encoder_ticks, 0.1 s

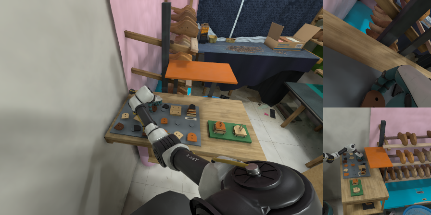R joints 41 1 56 -30 -77 57, 622 -325 26, 0 0 -100, 55 -83 0, 44, tips 15 16 124, 24 75 125, 6 76 125, -10 41 57, -22 41 52. Torso joints 457. Base. Head -31 44. Camera 63 -47 624, 62 -38 -69, -52 -85 0
2517,2059,2689,1702,1175,2702,44,15,16,124,24,75,125,6,76,125,-10,41,57,-22,41,52,457,0,0,2048,1690,2543

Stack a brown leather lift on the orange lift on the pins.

2517,2058,2691,1701,1173,2701,29,16,27,123,23,69,125,6,69,124,-10,42,56,-22,42,51,457,0,0,2048,1690,2543
